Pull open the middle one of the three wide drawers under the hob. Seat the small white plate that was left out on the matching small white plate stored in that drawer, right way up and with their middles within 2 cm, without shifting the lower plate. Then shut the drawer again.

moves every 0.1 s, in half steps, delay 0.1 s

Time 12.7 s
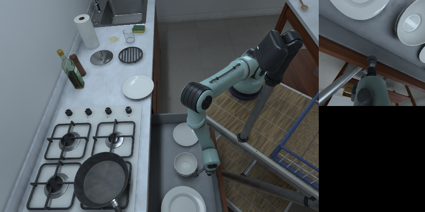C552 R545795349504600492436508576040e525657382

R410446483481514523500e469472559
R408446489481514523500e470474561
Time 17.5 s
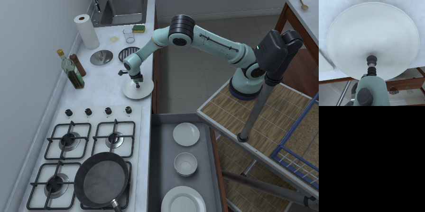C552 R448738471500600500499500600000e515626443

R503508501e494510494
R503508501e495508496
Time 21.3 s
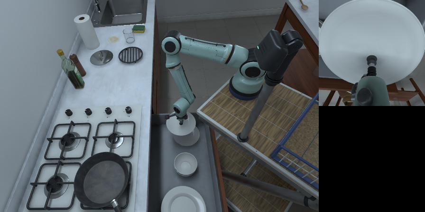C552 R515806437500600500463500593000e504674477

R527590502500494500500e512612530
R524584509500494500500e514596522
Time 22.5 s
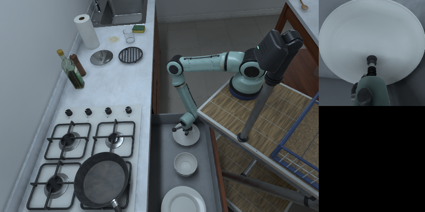C552 R523842440500600501457500590000e511710483

hold
hold
R500496500
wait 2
R500498500
R501502502
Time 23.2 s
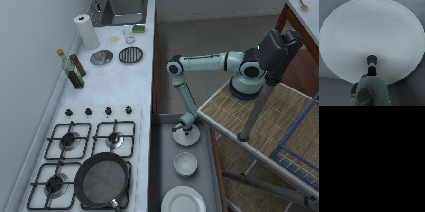C552 R523842440500600501457499590000e511709483

R502504503
R501506506
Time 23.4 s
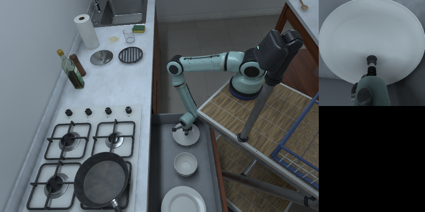C552 R523842440500600501457499590000e511710483

R501506506
R501508502
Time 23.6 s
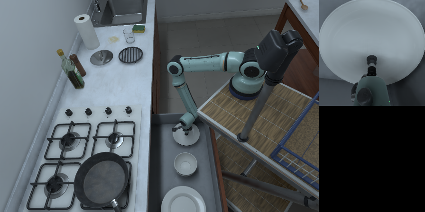C552 R523843441500600501457499590000e511711484

R502508499
R502508499
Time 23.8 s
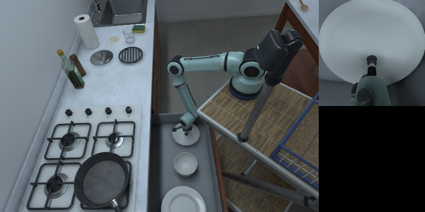C552 R523844441500600501457499590000e512712484

R500508500
R500496500
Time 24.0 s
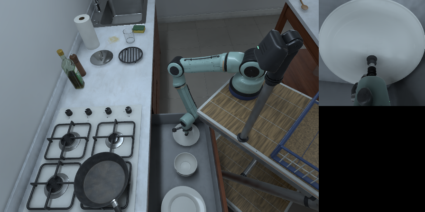C552 R523845441500600500457500590000e512712484

hold
hold
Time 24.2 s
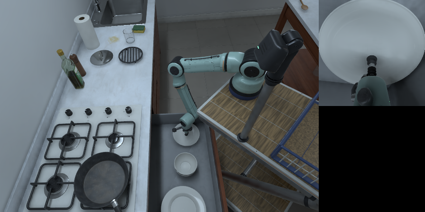C552 R523845441500600500457500590000e512712484

hold
hold
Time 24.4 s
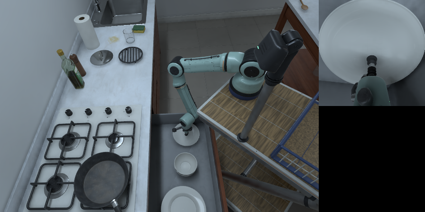C552 R523845441500600500457500590000e512712484

hold
R500498500500500500530
hold
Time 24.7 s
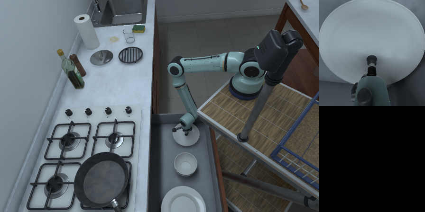C552 R523845441500600500457500590000e512712484

hold
hold
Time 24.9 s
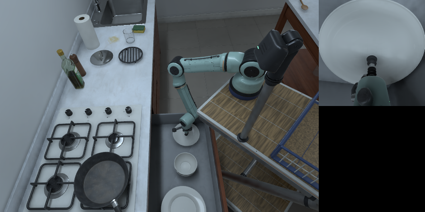C552 R523845441500600500457500590040e512712484

R502496499
R499488498
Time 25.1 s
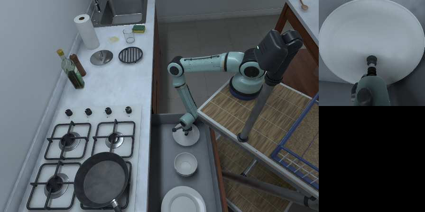C552 R523845441500600500457500590040e512712484

R494476494
R484460482498502501500
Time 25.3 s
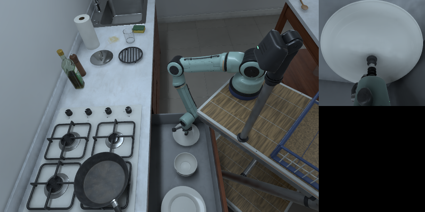C552 R523843441500600500457500590040e511710484

R470448467498504504500
R454444449499506506500
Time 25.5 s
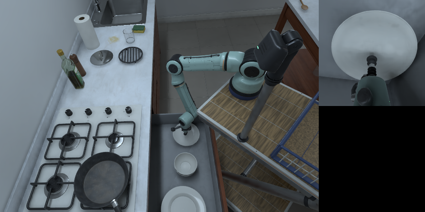C552 R520839439499600500458500591040e510708483

R443444434500508507500
R438450423501510509500
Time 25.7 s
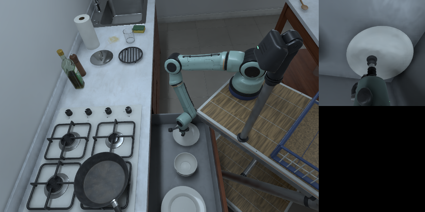C552 R515833432497600499460500592040e507702480

R439456418501510509500
R442460414501510509500
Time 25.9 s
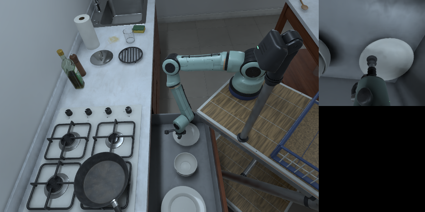C552 R508828424494600500464498593040e504697473

R445462412504510510500
R454464406504512510500
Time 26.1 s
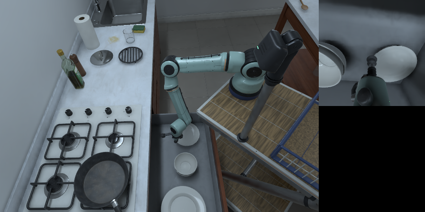C552 R501824414490600501468496595040e502694465

R465464402504514510500
R484466399506514510500
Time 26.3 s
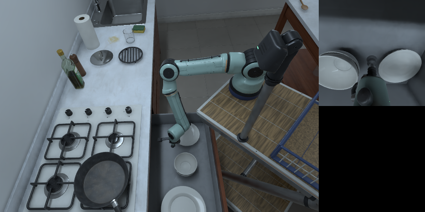C552 R496820404487599503473494596040e500691455

R505466398511514510500
R528468400512516509500e508490399
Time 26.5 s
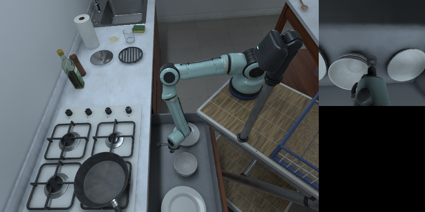C552 R495816392484598506478490597040e500689445

R548470407513516506500e513496403
R566476412513516506500e518500404
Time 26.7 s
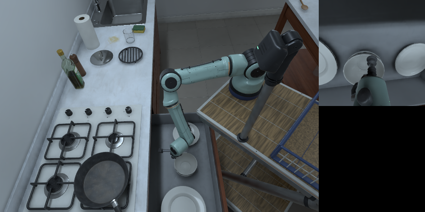C552 R500812379482597513486484598040e501687428

R574478419513516506500e523504404
R580478424514518503500e527506408
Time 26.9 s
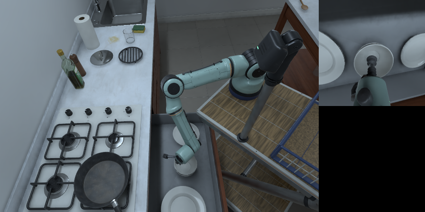C552 R506811372481596518491480598040e502687423

R583478432515520502500e531504410
R591472446521518503500e537502409
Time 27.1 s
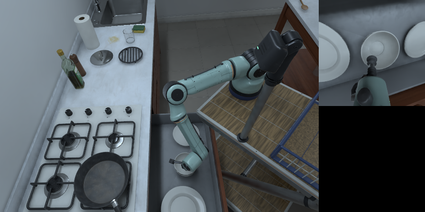C552 R517808363481595526500473596040e507688408

R600466459526514505500e543498410
R601466470529510505500e548500411
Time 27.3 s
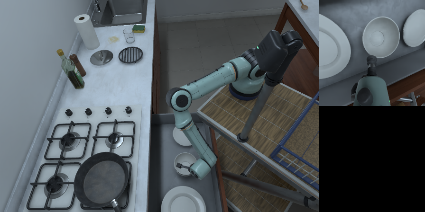C552 R525805359482592534505467594040e509688403

R603466476532508506500e554504412
R605466480532506506500e559508416
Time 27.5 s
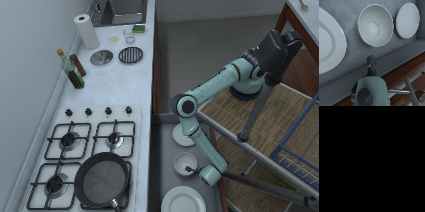C552 R539801355481586547510454588040e517688388

R605470480532506506500e563514419
R608476480534506505500e571524421
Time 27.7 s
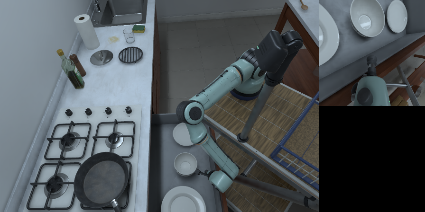C552 R548798353480581555512446583040e520688384

R607488483531506504500e573532429
R595506486526506505500e571544440
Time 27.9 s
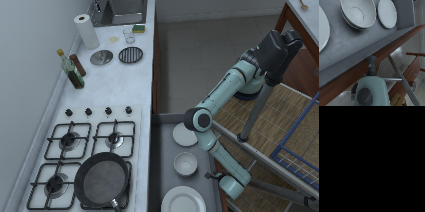C552 R560796351480573565515436576040e528691375

R576528490519504505500
R548546494511502503500
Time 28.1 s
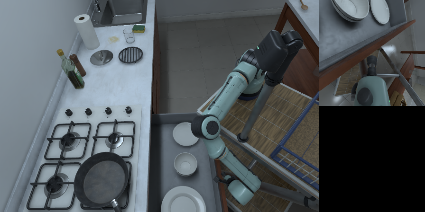C552 R571799350480565573518429568040e539698366

R522554498
R504542500502500499500
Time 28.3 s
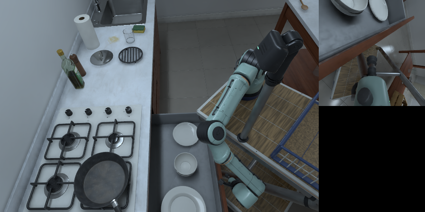C552 R573803349480564574518428567040e542701365

R500526500
R500512500
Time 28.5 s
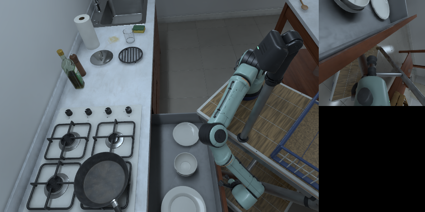C552 R574808349481563575518427566040e545706364

hold
R500500500
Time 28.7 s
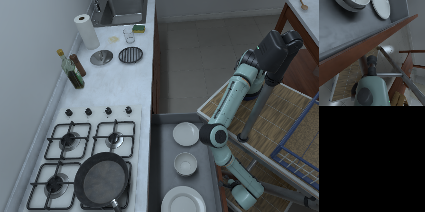C552 R573809349481564575518427567040e545707364

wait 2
R500498500500500500460
R493498500499498503500
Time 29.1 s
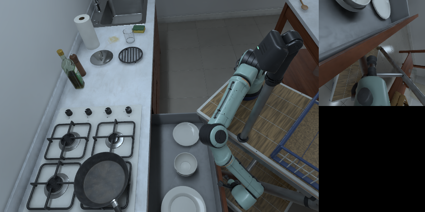C552 R573809349481564575518427567040e545707364

R486498500499494506500
R475498501497492511500
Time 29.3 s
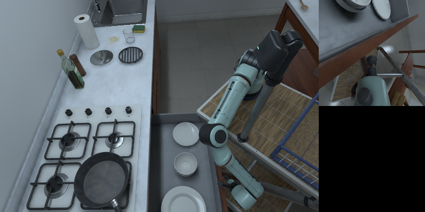C552 R572809349479564574518428567000e545706364

R463498502497488514500
R451498500496484517500e496490500
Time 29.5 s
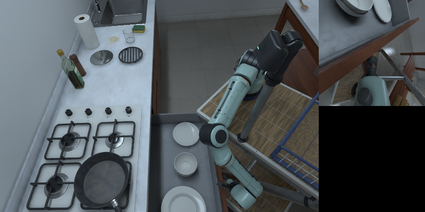C552 R570808349475563573518429568000e545705364

R434498501495480522500
R420498500494478525500
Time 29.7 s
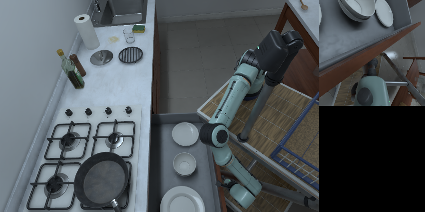C552 R566809349467563571518431570000e545704363

R417498500494476525500
R417498500494474528500
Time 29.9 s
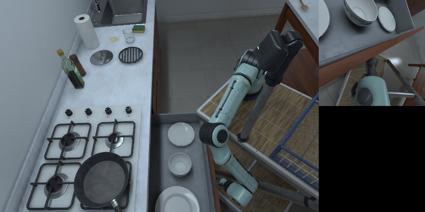C552 R557809349456561566518434573000e545702363

R418498501494474528500
R418498501494474525500e495496503
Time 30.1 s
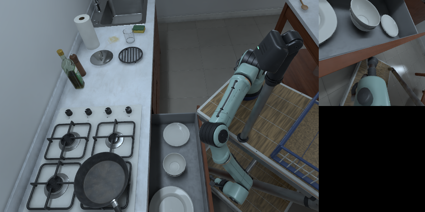C552 R548809349443557560518438576000e545701363

R418498501495474526500e493500504
R418498501494474528500e495502503
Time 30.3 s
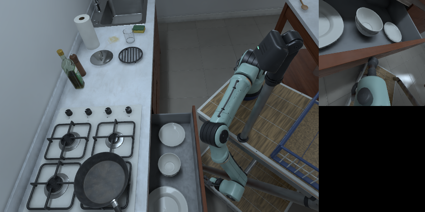C552 R537809349430551551515442580000e544700363

R418498501494474528500
R417500502495474526500
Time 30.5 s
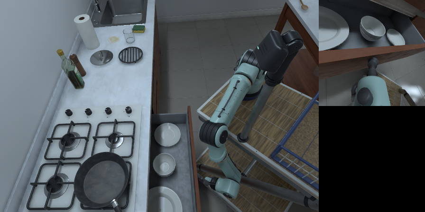C552 R530808349423546544514444582000e544701363

R417500502495474526500
R417498502495474526500
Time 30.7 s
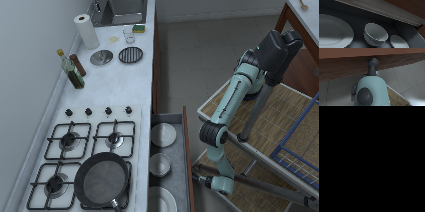C552 R521809349415538535511447584000e544701363

R417498502495474526500
R416498501495474526500
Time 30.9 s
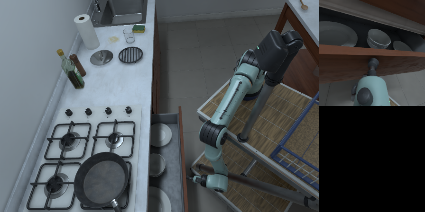C552 R513809350408530526508449586000e544703364

R416500501495476526500e490532518
R416498501494476525500e486536523
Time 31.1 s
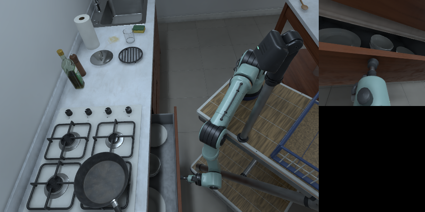C552 R504808350403521516504451587000e544706364

R414498502495478522500
R408498503497486514500
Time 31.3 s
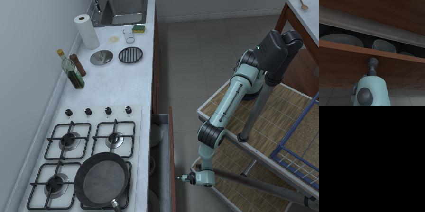C552 R492809350401509505500453589000e542712368

R405498502
R416496501
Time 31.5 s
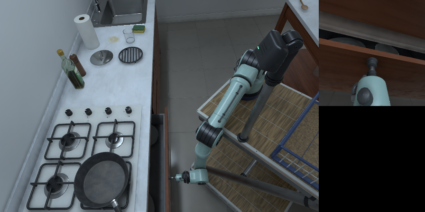C552 R485809350400506501498454589000e541713369

R434498501
R458498500500500500500
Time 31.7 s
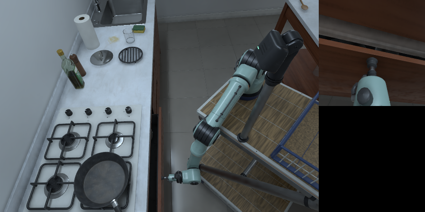C552 R475809350400505500498454589000e539715372

R475498501
R479498501
